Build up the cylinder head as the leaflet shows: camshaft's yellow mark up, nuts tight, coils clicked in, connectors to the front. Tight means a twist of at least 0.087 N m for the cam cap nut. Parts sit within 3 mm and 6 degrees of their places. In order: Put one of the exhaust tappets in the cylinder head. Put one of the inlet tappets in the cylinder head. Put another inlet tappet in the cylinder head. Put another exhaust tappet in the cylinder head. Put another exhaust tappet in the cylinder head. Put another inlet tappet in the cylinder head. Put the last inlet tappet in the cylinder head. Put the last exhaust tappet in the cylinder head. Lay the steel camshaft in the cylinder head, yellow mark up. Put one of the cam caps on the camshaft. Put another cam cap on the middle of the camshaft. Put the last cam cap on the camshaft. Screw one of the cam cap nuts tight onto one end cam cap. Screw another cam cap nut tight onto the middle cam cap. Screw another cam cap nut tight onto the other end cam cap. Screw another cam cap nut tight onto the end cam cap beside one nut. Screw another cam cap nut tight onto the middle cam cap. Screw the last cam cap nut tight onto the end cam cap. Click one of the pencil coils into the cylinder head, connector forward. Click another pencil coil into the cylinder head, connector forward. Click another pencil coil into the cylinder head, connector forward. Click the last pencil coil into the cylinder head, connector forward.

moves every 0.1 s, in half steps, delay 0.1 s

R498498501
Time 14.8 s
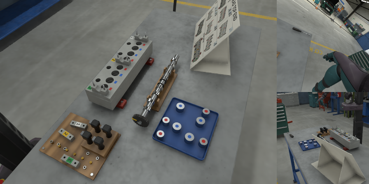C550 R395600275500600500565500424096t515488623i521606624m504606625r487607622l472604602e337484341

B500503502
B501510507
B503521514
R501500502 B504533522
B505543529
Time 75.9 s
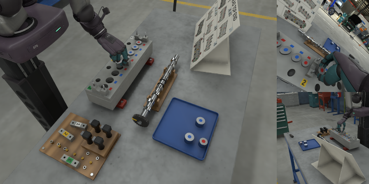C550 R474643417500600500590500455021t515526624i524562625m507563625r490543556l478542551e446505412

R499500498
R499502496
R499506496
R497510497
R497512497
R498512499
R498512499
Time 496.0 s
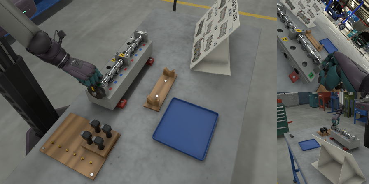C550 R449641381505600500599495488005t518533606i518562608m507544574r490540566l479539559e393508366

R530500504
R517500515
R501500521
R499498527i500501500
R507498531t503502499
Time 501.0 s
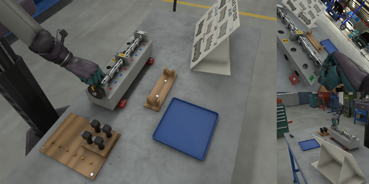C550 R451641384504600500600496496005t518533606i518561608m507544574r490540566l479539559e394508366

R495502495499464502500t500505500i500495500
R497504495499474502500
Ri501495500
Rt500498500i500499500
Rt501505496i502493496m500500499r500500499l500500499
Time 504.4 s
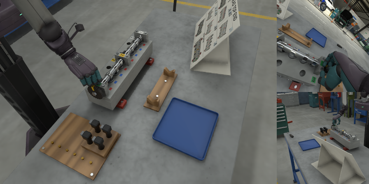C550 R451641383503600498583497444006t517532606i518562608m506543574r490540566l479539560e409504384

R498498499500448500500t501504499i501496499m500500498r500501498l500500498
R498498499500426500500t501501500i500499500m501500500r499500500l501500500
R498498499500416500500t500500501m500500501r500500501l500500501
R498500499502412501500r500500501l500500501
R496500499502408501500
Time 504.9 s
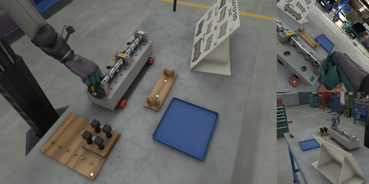C550 R451640384503600499599497483004t518533606i518561608m506543574r490540566l479539560e397506370

R496502499502408499500
R497502497501410498500
R500502492499418498500e329670369
R503500488499430498500t500505500i500495500e365666407
R502498492499454498500e418618450
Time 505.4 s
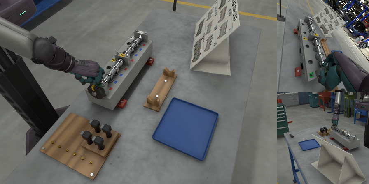C550 R451642384502600501589498546004t517533607i518561608m506543574r490540566l479539560e366532344

R501498498501476498500i501495500e462562480
Rt501501498i501497498
Rt501509493i502489493m500500497r500500498l500500498
Rt502517488i504482487r500500497l501500497
R498500501500506500500t503519487i505480486m500500497r500500497
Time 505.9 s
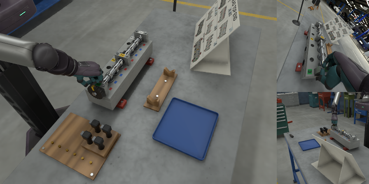C550 R451641383502600501580497559000t518537606i518558608m506543573r490540565l479539559e362539341

R498500501500528500500t503520487i505479486m500500497r500500497l501501497
R497502503500552500500i505479485m500500497r500500497
R495502505502570501500m500500497r500500497l500500498
R495502503502578501500m500500497r500500497l500500498
R496500501500582500500e664380640
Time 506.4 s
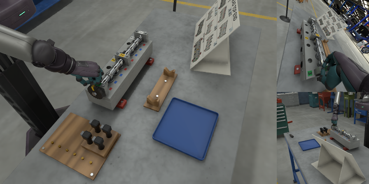C550 R451641384503600502594497534000t515537606i518558608m506543568r490540560l479540555e379517353

R496500499498580499500m500500497r500501497l500501498
R497500497496558499500
Rt506517490i504484489
R496500499t502506497i501494497m500500501r500499501
Rt500499500i500501500l500499501
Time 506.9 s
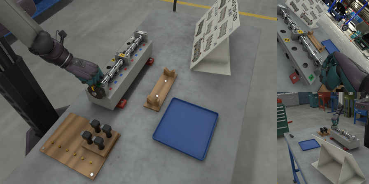C550 R451641383504600500600496492000t514536606i518557608m506543565r490541557l479541552e397507370

Rt500496501i500504500
Rt500495500i500505500m500500501
hold
Rt501499500m500500503r500500502l500500502
Rt502500500i499501500m500500505r500500503l501499502
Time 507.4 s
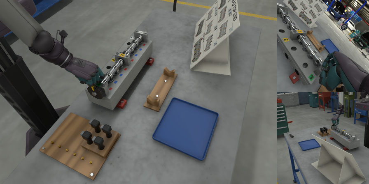C550 R451641383503600500600497492006t514532606i518562608m506543567r491540559l478540554e398507370

Rt502500500m500500506r500499503l501498503
R498494501t502500500r500500502l501499503
R498492501r500500502l500500502
R498492501m500500502r500500502l500500502
R498496499500502500500r500500502
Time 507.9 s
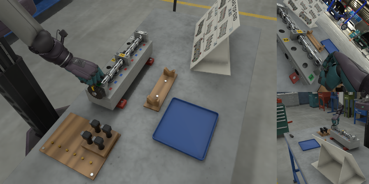C550 R451641383503600500600497492006t517532606i518563608m506543573r491539563l479538557e397506371

Ri500499500
Rr499500502l500501501
Rr499501501
Rr500501501l500501501
R498484501
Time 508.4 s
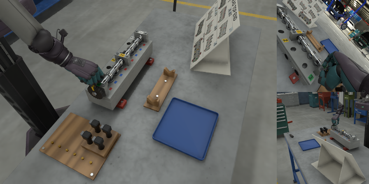C550 R451641383503600500600497491006t517532606i518562608m506543574r490540565l479539559e397506371

R498460501r500500501
R495434495500502500500
R492420482500508500500
R490424468499520502500
R488442460501532502500
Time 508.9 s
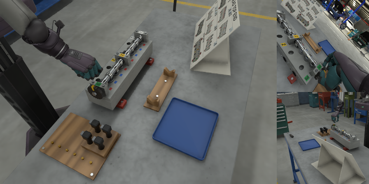C550 R450628381503600499599497486005t517532606i518562608m506543574r490540566l479539560e390495376

R488462458501540502500
R487476453501542502500
R489484456501538504500
R489488464499530502500
R492492475499520502500
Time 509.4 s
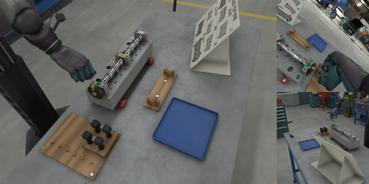C550 R448623371501600500591500460005t517532606i518562608m506543574r490540566l479539560e390489385

hold
hold
R498498499
hold
hold
Rt501499502i500501502m500501501
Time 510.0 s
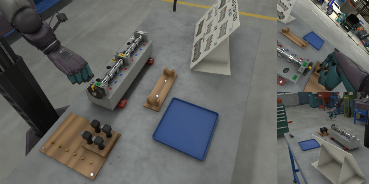C550 R447622370500600500590500456006t517532606i518563609m506543574r490540566l479539560e391488387

Rt501492510i499510511m499501512
Rt501480517i501525517m498515535
Rt499466515i504536513m498537546
Rt498467507i504529504m499557536
Rt498477501i505514500m502543516
Rt498489499i503507499m502526502
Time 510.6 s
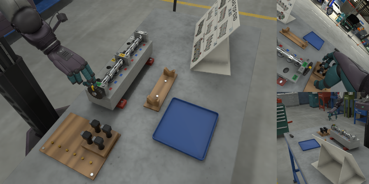C550 R447622370500600500590500456085t516495624i521601625m504589625r490540566l479539560e391488387

Rt499495499m502511499
hold
hold
R510502523t500512501i501488500m500488500
R526504550499502498500t500511501
